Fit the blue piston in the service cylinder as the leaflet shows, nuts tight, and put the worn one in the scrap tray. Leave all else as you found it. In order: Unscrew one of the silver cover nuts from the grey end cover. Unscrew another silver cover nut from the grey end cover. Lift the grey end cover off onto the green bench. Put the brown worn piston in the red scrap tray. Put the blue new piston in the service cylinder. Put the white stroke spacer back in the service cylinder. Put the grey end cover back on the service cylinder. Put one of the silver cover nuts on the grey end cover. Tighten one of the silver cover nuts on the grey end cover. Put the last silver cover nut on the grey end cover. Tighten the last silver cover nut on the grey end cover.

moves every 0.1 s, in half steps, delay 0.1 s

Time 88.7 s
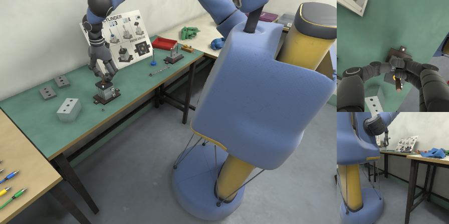C544 R428636450500600500597500476001t500486659i515504656m485514660e505506519

R496498498502400500500t500512492i500497499m500488494e514470460
R496498498502402502500t500513493m500487494
R496498496502402502500
R496498496500402500500e513474456
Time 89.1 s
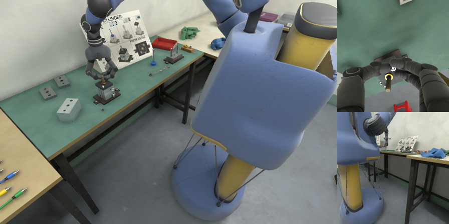C544 R427636449500600500587500549000t500486659i515502655m485514660e508500511

R498500496500404500500
R498500496500406502500t500509494m500489495
R498498498500440502500t500503498m500496498
R498498502500482500500t500499500i500501500m500501500
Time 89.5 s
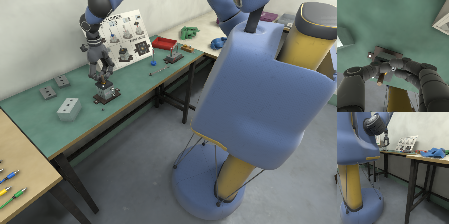C544 R427636448500600500531500595000t500487660i515502655m485515661e512494502

R498498504500534500500t500498500i500502500m500502500
R501498506500578500500t500497500i500504500m500504500e486520536
R504498504500596500500t500494500i500510502m500506500
R508496501500598502500t500496499i500511503m500502499
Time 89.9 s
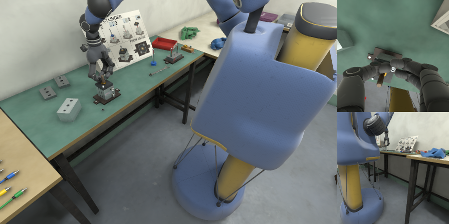C544 R426636449501600500551500586002t500485660i515503655m485516661e511495505

R508498501500598500500i500510503m500499499e482530540
R506500499500598500500i500506502e482532534
R506500497500598500500i500504502
R508500497500596500500t500506500i500498502m500496500
